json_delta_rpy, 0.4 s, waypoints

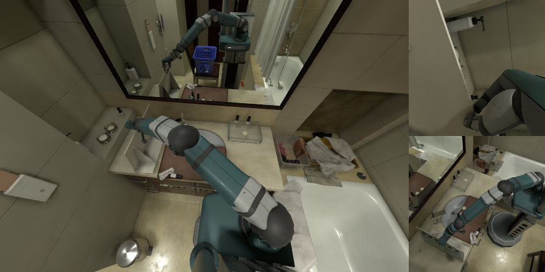R 499 683 1071, 57 14 -81, -3 99 15, 0, tips 16 37 124, 17 50 125, 6 45 63. Base. Head 8 55. Camera 11 182 1755, 57 8 -82, 14 -99 0

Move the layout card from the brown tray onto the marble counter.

{"arm": {"position": {"x": -1.9, "y": -34.8, "z": -12.8}, "rotation": {"roll": -0.4, "pitch": 0.5, "yaw": -1.1}, "thumb": {"thumb_x": 1.3, "thumb_y": 10.1, "thumb_z": -3.2}, "index": {"index_x": 1.7, "index_y": -9.8, "index_z": -3.7}, "middle": {"middle_x": 0.0, "middle_y": -0.5, "middle_z": 0.6}}, "head": {"pan": 0.0, "tilt": -0.1}}
